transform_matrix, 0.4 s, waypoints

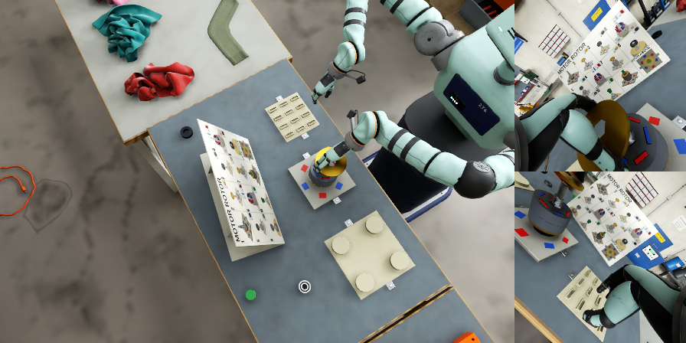R 421 -322 122, 0 0 -100, 100 0 0, 22, tips 13 15 104, 12 64 106, 5 36 62. L 550 -90 175, 7 -1 -100, -100 -3 -7, 81, tips 13 15 100, 18 -92 102, 4 -90 105. Base. Camera 930 186 1279, -14 -31 -94, -86 50 -4
right matrix: -0.001 1.000 -0.001 0.421 1.000 0.001 0.000 -0.322 0.000 -0.001 -1.000 0.122; gripper: 0.022; thumb: 0.013 0.015 0.104; index: 0.012 0.064 0.106; middle: 0.005 0.036 0.062
left matrix: 0.027 -0.997 0.068 0.550 -1.000 -0.028 -0.011 -0.090 0.013 -0.068 -0.998 0.175; gripper: 0.081; thumb: 0.013 0.015 0.100; index: 0.018 -0.092 0.102; middle: 0.004 -0.090 0.105
base: 0.000 0.000 0.000

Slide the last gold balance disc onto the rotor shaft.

right matrix: -0.001 1.000 0.000 0.421 1.000 0.001 -0.001 -0.321 -0.001 0.000 -1.000 0.122; index: 0.012 0.063 0.106
left matrix: 0.026 -0.997 0.075 0.553 -0.999 -0.027 -0.016 -0.102 0.018 -0.074 -0.997 0.172; gripper: 0.079; thumb: 0.012 0.011 0.102; index: 0.017 -0.083 0.105; middle: 0.004 -0.082 0.105
